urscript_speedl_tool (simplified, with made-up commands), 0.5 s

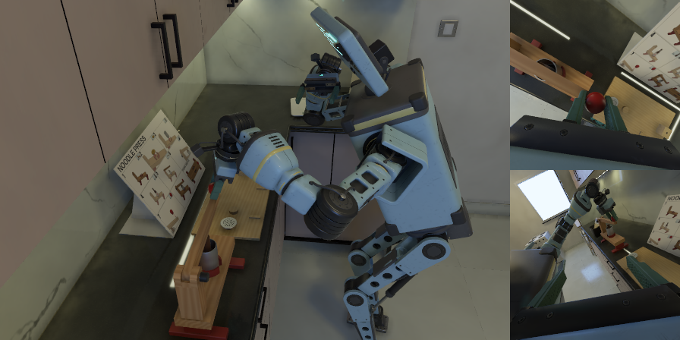R 184 578 1310, -36 27 -89, -90 16 41, 110. L -135 666 924, -35 94 4, -15 -9 98, 32. Base. Camera 931, -2 55 84, 100 3 0

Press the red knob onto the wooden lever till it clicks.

right: speedl(in_tool([0.000, 0.000, 0.000, 0.00, 0.00, 0.00]), a=5)
right: rq_move(0)
left: speedl(in_tool([-0.015, 0.002, 0.039, 0.14, 0.04, 0.06]), a=5)
left: rq_move(255)
set_base([0.000, 0.000, 0.000])
